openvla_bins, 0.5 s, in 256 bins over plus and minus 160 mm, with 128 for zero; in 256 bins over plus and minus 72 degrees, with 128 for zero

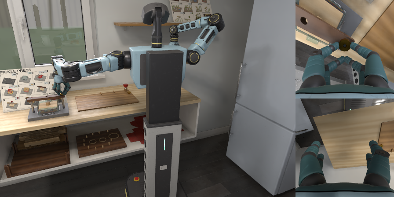R 197 -301 1621, -1 92 38, -97 8 -22, 112, tips 19 -66 131, 19 66 131, -19 66 131, -19 -66 131. L -575 -36 1423, 0 93 38, 61 -30 73, 21, tips 19 18 130, 19 -19 131, -19 -5 125, -19 5 125. Base. Camera 656, 1 -92 -38

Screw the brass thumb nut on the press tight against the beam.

128 128 128 128 128 128 255 128 128 128 128 128 128 128 128 128 128 128 128 128 128 128 128 132 130 13 128 128 128 128 128 128 128 128 128 128 128 128 128 128 128
